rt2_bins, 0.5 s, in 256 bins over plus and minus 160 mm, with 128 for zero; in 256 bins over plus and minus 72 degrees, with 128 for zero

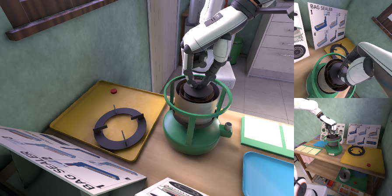R 600 -66 240, 1 1 -100, 13 -99 -1, 1, tips 18 50 176, 23 81 178, 10 64 89, -15 61 79, -31 59 72. Base. Camera 1012 -121 527, -73 -19 -65, -19 98 -6

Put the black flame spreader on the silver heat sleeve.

0 128 128 118 128 128 128 255 128 128 128 128 128 128 128 128 128 128 128 128 128 128 128 128 128 128
